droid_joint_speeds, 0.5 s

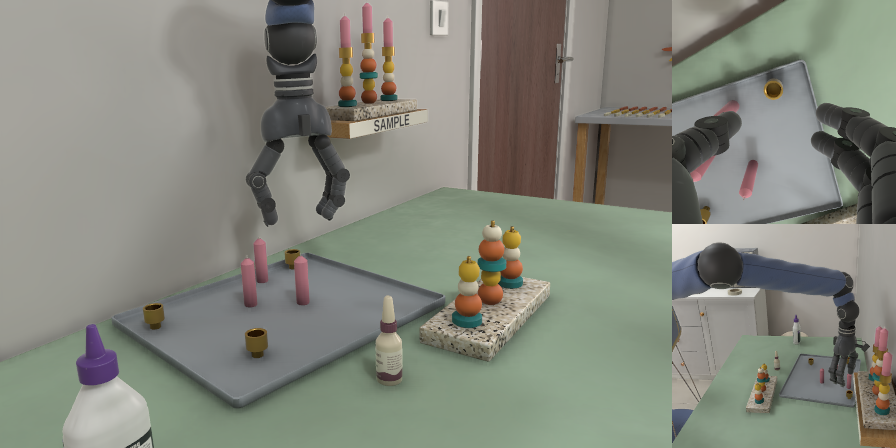R joints 115 38 -131 78 -70 24 -99, 897 -429 110, -1 0 -100, -69 -72 1, 70, tips 0 -53 177, 15 40 178, -15 39 178. Torso joints 473. Base. Camera 461 391 343, 40 -87 -27, -91 -41 -4

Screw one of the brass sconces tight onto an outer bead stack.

[-0.19, -0.05, 0.08, -0.17, 0.03, -0.05, -0.13, 0.75, 0.000, 0.037, 0.000, 0.000, -0.014, 0.000, 0.000, -0.014, 0.000, 0.000, 0.000, 0.000, 0.000]
